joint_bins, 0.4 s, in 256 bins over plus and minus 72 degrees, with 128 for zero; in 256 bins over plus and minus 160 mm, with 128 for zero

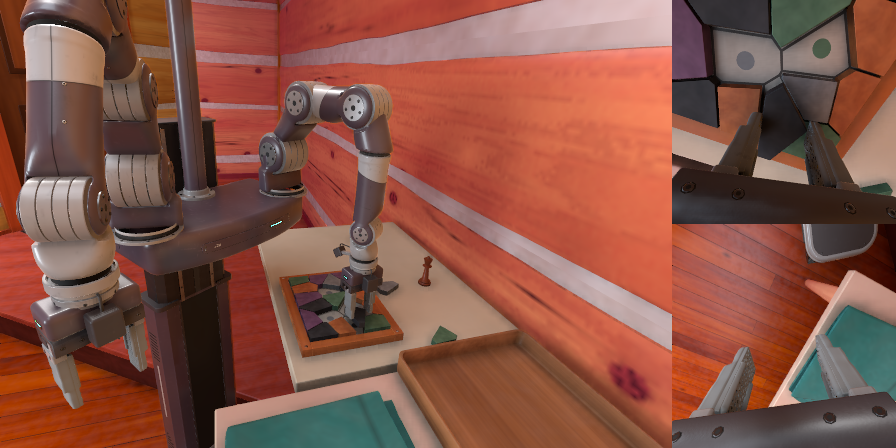R joints 38 13 19 118 0 30 -37, 307 -383 251, -1 0 -100, 1 100 0, 65. L joints -3 34 42 105 12 -1 -33, 343 174 64, 0 1 -100, 40 92 1, 46. Torso joints 885. Base. Camera 731 -504 614, -53 76 -38, 80 59 5

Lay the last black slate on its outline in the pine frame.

128 128 128 128 128 128 128 176 127 129 128 128 129 127 129 103 128 128 128 128
